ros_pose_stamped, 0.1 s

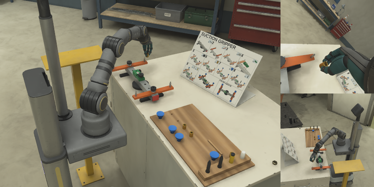R 523 395 1042, -1 -1 -100, 84 54 -1, 12, tips 12 28 105, 20 52 106, 6 52 105. Base. Camera -215 -1050 1885, 35 74 -57, 90 -43 1
pose: {position: {x: 0.5228, y: 0.3951, z: 1.0424}, orientation: {x: -0.482, y: -0.876, z: 0.005, w: 0.002}}
gripper: {position: 0.0115}
thumb: {thumb_x: 0.0123, thumb_y: 0.0279, thumb_z: 0.1046}
index: {index_x: 0.0201, index_y: 0.0522, index_z: 0.1057}
middle: {middle_x: 0.0057, middle_y: 0.0519, middle_z: 0.1051}
base: {forward: 0.0000, left: 0.0000, turn_left: 0.000}

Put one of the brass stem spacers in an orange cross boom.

pose: {position: {x: 0.5307, y: 0.4415, z: 1.0396}, orientation: {x: -0.459, y: -0.888, z: 0.001, w: 0.002}}
gripper: {position: 0.0000}
thumb: {thumb_x: 0.0142, thumb_y: 0.0369, thumb_z: 0.1016}
index: {index_x: 0.0191, index_y: 0.0462, index_z: 0.1037}
middle: {middle_x: 0.0055, middle_y: 0.0493, middle_z: 0.1039}
base: {forward: -0.0001, left: 0.0000, turn_left: 0.000}
